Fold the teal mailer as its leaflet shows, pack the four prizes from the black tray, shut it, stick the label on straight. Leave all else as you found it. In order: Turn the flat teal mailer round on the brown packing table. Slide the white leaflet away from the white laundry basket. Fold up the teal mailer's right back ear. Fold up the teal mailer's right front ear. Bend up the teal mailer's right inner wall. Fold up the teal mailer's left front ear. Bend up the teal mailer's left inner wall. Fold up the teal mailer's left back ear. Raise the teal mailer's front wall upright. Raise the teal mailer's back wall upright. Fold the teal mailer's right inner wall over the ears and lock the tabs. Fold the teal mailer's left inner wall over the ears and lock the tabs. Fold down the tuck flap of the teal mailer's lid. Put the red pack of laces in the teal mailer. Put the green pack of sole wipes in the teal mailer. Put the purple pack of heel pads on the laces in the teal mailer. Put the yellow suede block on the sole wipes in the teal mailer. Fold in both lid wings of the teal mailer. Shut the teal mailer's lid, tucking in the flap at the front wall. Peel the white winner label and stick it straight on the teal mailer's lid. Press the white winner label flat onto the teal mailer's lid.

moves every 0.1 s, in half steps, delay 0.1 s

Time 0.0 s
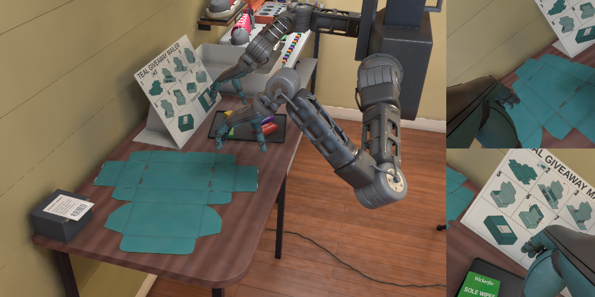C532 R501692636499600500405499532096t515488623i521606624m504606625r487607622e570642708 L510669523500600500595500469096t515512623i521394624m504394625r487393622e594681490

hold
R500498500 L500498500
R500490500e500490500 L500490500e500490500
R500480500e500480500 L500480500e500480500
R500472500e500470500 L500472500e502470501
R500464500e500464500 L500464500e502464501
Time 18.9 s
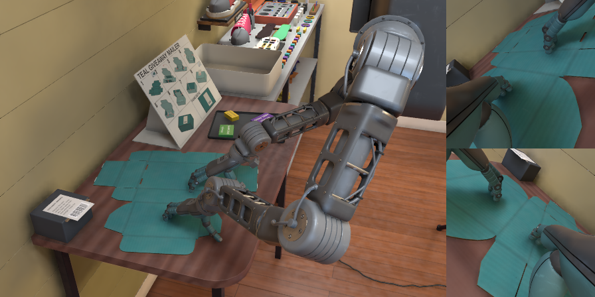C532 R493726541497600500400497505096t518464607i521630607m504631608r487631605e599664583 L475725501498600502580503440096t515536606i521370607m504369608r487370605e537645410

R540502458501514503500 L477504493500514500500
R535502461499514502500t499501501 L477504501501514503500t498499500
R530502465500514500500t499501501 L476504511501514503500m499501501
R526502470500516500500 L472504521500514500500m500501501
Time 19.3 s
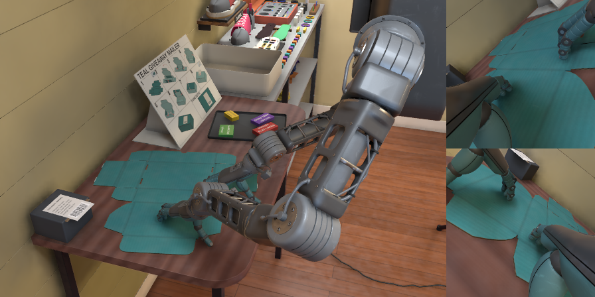C532 R501726531496600500401496515096t517463606i521630607m504631608r487631605e605665574 L470725499497600502573504432096t515537606i521370607m504369608r487370605e532642410

R520502477500516500500 L471504531500514500500
R516502484502514501500t500501500 L474504542500514500500
R509502490502514501500e503500484 L475504553500514500500t500498502
R506502495500514500500 L476504562500516500500
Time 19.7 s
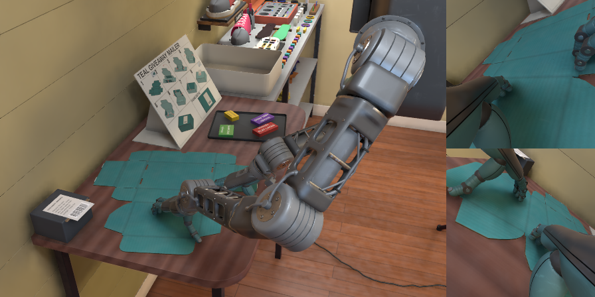C532 R505726526497600501403497525096t516464606i521630607m504631608r487631605e608666567 L464725505498600503566504425096t513537605i521370607m503369608r487370605e525641416

R499502504500514500500t500501501m501498501 L474504576502514501500
R496502511500514500500 L476504589502514501500t503497503m501502502
R495498515500512500500 L484500579502512501500m501503502
R496492513e494500506 L493492550t505497504
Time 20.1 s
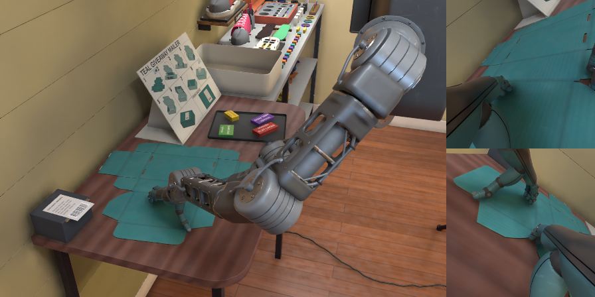C532 R505726525497600501406497535096t515464606i521630607m504631608r487631605e608666565 L458725518498600502558503418096t511537604i521370607m503369607r487370605e517641428

R498472506e489500522 L499476516
R500444500m500501500e493500523 L499446502t504497503m500499499
R500440500t500499500e498500512 L498440499t501500500
R499466497e499500502 L499466497t499502498
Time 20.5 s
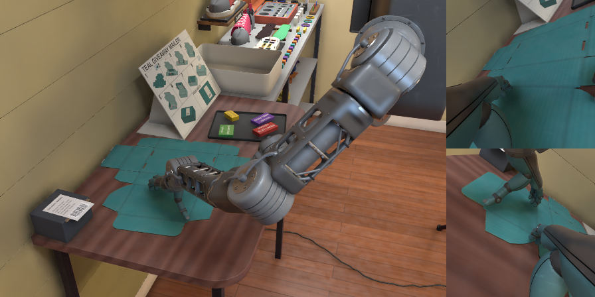C532 R505720527497600501407497538096t515464607i521630607m504630609r487631605e607666568 L458719525498600503555504417096t516534608i521370607m504371609r487370605e515639431

hold
hold
L499500502
hold
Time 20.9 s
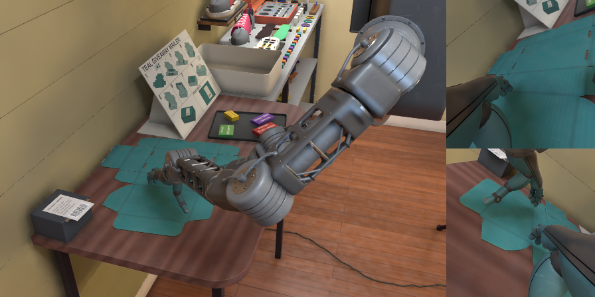C532 R505715527497600501407497537096t515464607i521630607m504631608r487631605e606666568 L458715525498600503556504417096t515536606i521370607m504370608r487370605e515638429

hold
hold
L499500502
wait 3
R497498541501498503500t500507506i500489509m500489509r500489509e498498546 L484498491496490501500t500493507i500512510m500510509r500510509
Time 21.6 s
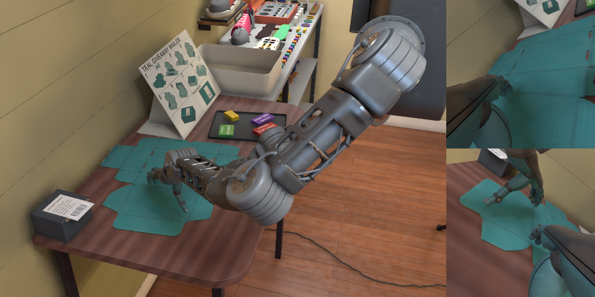C532 R505715527497600501407497537096t515464607i521630607m504631608r487631605e606666568 L458715525498600503556504417096t515536606i521370607m504370608r487370605e514638429

R493496582501494503500t500512509i500488510m500487510r500488510e497496589 L468494482491478501500t500488510i500513511m500512510r500511510
R490494604501492503500t500511509i500487510m500487510r500487510e507492590 L462492482489474501500t500489509i500514511m500512510r500512509
R490494599499492502500t500509506i500487508m499487508r500487508e521490567 L462494480489474503500t500491505i500514508m500513508r500513508
R491494594499492502500i500489507m499489506r500489507 L460494475489474503500t500495503i500510505m500511507r500512507
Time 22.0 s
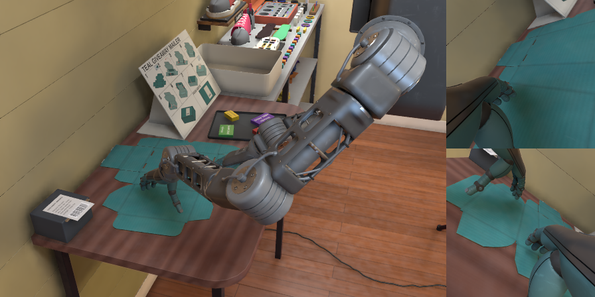C532 R504715541495600502406495534096t515473615i521618617m505619618r487619614e607665582 L452714522497600498566500425096t515526615i521382618m504381618r487380614e514639431

R493494596501492503500t500504502i500495503m500494503r500495503 L460496479489474503500t500496502i500507503m500506503r500505503
R492494598501492504500t500504502i500496502m500497502r500497502 L459494483491474503500t500496502m500504502r500504502
R490494598501492504500t500506503 L460494481489474503500t500494503i500501501
R491494596501492503500t500504502i500498501m500498501 L458494480489474503500i500502501r500502501e485492527
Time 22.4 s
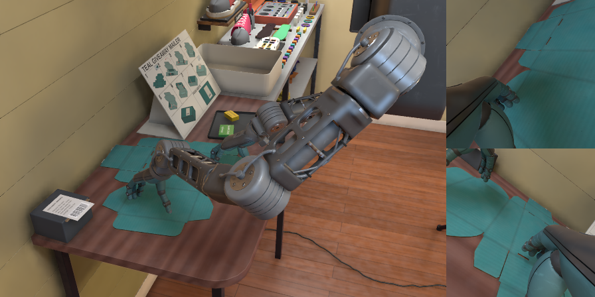C532 R502713562493600501404493528096t515480619i521607624m504609624r487610620e611661595 L443712517496599489579496439096t515520619i521393623m504391624r487390620e514639435

R491494596501492503500t500513503i500493502m500494501 L457494482489476503500t500489503i500510503m500506501
R493496596501492503500t500503502i500503499m500499500 L457498482489476503500t500498502i500501500m499500500
R493498596501492503500t500500501m500501500e505462564 L459504483489474503500t500489503i500504501m500503500
R491512589501492503500e502466555 L462514488489474503500t500503500i500494499m500497500
